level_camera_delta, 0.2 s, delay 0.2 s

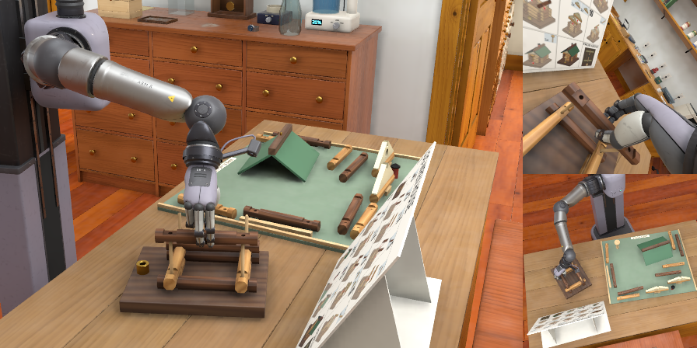R -80 518 981, 0 100 0, -6 0 -100, 15, tips 12 25 105, 20 53 106, 5 53 105, -8 36 47. Base. Camera 643, 1 38 92, 100 -2 0

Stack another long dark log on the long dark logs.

R500503500500500500485t502513496i499493498m499494498r500500500 B500500500
